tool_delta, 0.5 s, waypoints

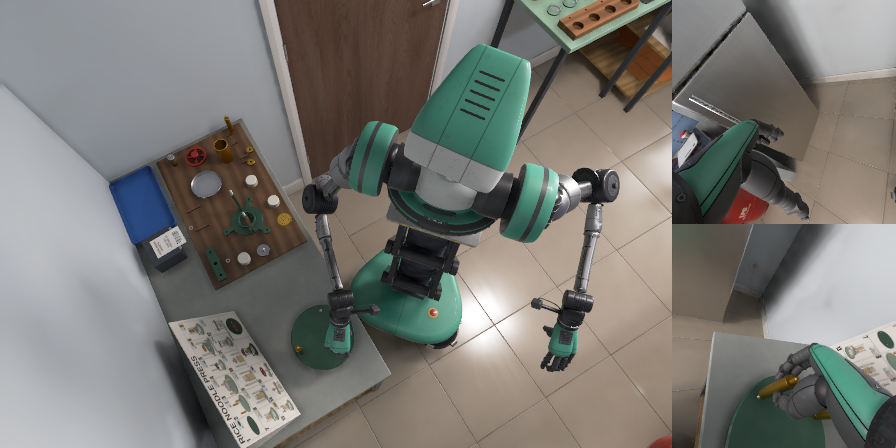R -53 1516 212, -1 100 1, -10 1 -100, 12, tips 15 33 124, 24 61 125, 6 59 125, -10 43 56, -22 42 51. L 569 1490 198, 0 100 1, 18 -1 98, 96, tips 15 12 123, 21 -106 124, 4 -106 125, -13 -107 122, -28 -104 102. Base. Camera 1609, -5 92 39, 100 5 0

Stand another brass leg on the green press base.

R500498504500500500488t502515495i498490497m500494498r500500500l500500500 L500500500
